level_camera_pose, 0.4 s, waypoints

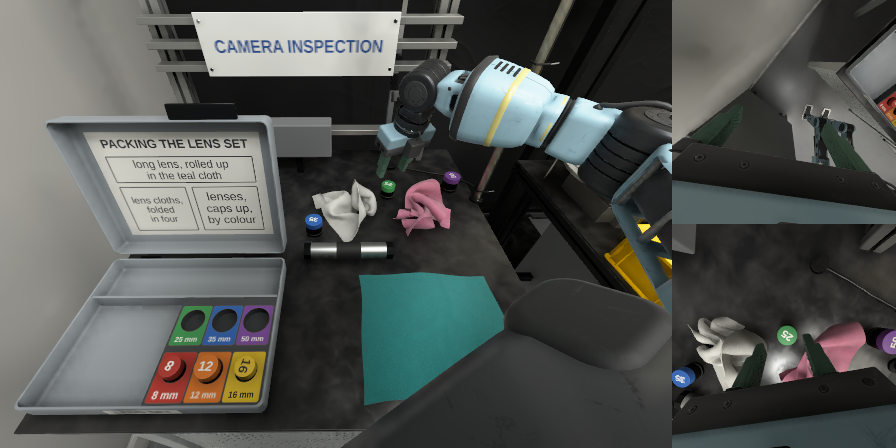R 133 375 561, -11 97 22, 90 0 43, 51. L -545 182 -83, 0 100 0, 87 0 50, 110. Base. Head -30 45. Camera 465, 0 71 71, 100 0 0
R533594390489597522590500543051 L364546229500600500587500550110 B500500500 E500500

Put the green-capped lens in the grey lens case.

R534606392488597523590501543051
